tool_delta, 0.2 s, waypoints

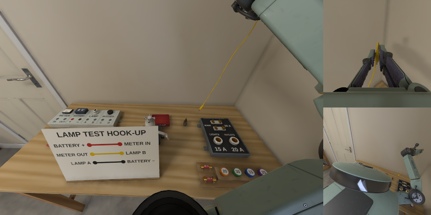R 348 -37 504, 66 8 75, 75 0 -66, 11. Base. Head 10 40. Camera 548, 0 64 77, 100 0 0

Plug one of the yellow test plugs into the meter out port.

R500500500500500500489 B500500500
